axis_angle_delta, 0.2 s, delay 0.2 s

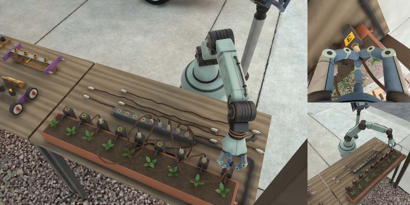R 593 284 981, 36 10 -93, 89 26 37, 3, tips 0 -8 130, 10 4 133, -10 3 133. Base. Camera 1103 230 1908, -57 -30 -77, -42 90 -3

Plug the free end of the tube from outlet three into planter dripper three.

position: -0.2 0.1 -1.2; rotation: -0.37 0.93 0.01 0.4; gripper: 0.0; thumb: 0.0 0.6 -0.4; index: -1.7 -0.8 -1.2; middle: 1.7 -0.8 -1.3
base: 0.0 0.0 0.0
